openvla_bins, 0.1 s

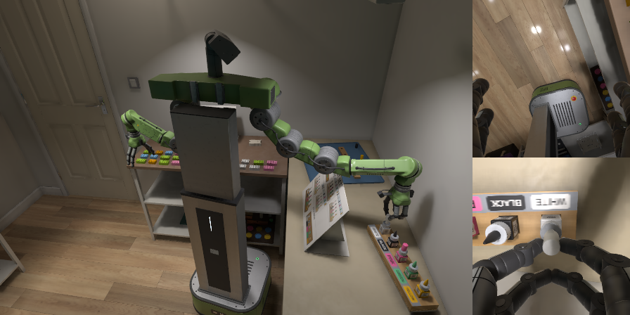R 681 252 1255, 6 84 53, -1 -53 85, 11, tips 18 -13 146, 18 14 145, -18 5 143, -18 -5 143. L -551 3 1681, 5 84 54, 61 -46 65, 126, tips 18 74 147, 18 -74 147, -18 -74 147, -18 74 147. Base. Camera 1061, -5 -84 -54

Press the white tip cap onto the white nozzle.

129 129 129 128 128 128 0 128 128 128 128 128 128 128 128 128 128 128 128 128 128 128 128 128 128 255 128 128 128 128 128 128 128 128 128 128 128 128 128 128 128
